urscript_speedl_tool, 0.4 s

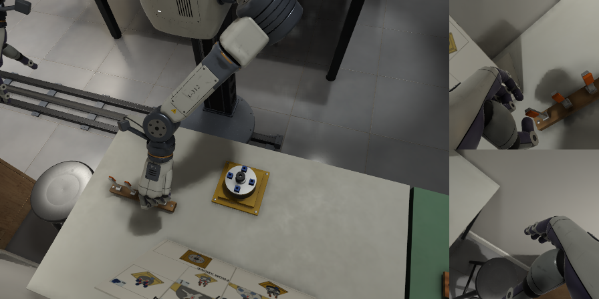R -564 543 520, 0 100 0, -32 0 -95, 96, tips 15 -12 123, 21 106 124, 4 106 125, -13 107 122, -28 104 102. L -226 738 282, 0 100 0, 33 0 94, 16, tips 17 -25 106, 17 -68 107, 6 -43 74, -10 -40 66, -21 -39 60. Camera 834, -6 87 48, 100 7 0

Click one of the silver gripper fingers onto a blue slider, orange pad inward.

speedl(in_tool([0.000, 0.000, 0.000, 0.00, 0.00, 0.00]), a=5) # right
rq_move(0) # right
set_thumb([0.000, 0.000, 0.000]) # right
set_index([0.000, 0.000, 0.000]) # right
set_middle([0.000, 0.000, 0.000]) # right
set_ring([0.000, 0.000, 0.000]) # right
set_little([0.000, 0.000, 0.000]) # right
speedl(in_tool([-0.001, 0.001, 0.033, -0.01, -0.02, -0.02]), a=5) # left
rq_move(237) # left
set_thumb([0.000, -0.005, 0.000]) # left
set_index([0.000, 0.014, 0.000]) # left
set_middle([0.000, 0.000, 0.000]) # left
set_ring([0.000, 0.000, 0.000]) # left
set_little([0.000, 0.000, 0.000]) # left
